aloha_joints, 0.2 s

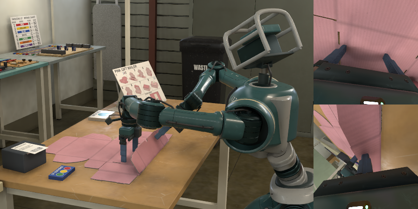R joints 105 40 -110 130 -135 51 9, 444 -34 58, 59 44 -68, -75 -2 -66, 0. L joints 98 23 -102 82 99 -82 59, 518 91 15, 1 0 -100, 2 -100 0, 110. Torso joints 245. Base. Camera -152 1648 660, 33 -91 -25, -94 -34 1
[1.717, 0.399, -1.785, 1.428, 1.721, -1.431, 1.026, 1.00, 1.826, 0.703, -1.922, 2.273, -2.352, 0.894, 0.163, 0.00, 0.245, 0.000, 0.000, 0.000]

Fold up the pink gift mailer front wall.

[1.696, 0.400, -1.796, 1.427, 1.716, -1.416, 1.017, 1.00, 1.809, 0.708, -1.931, 2.250, -2.378, 0.884, 0.155, 0.00, 0.244, 0.000, 0.000, 0.000]
